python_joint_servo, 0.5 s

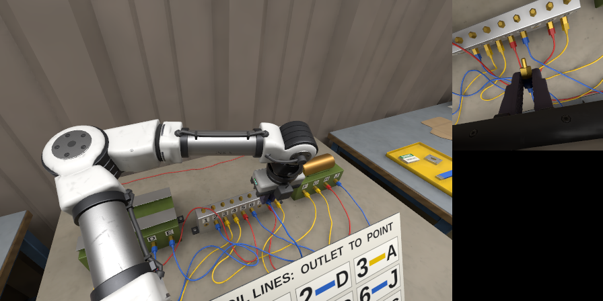R joints -20 106 80 127 -96 -91 -104, 544 -271 190, 23 -1 -97, -9 -100 -1, 14. Torso joints 674. Base. Camera 251 -32 629, 74 -30 -61, -37 -93 0
arm.servo_j([-0.344, 1.858, 1.402, 2.224, -1.673, -1.594, -1.808])
arm.gripper.move(0.014)
torso.move(0.674)
base.move(0.000, 0.000, 0.000)

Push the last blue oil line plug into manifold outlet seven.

arm.servo_j([-0.226, 1.734, 1.691, 2.130, -1.404, -1.466, -1.927])
arm.gripper.move(0.000)
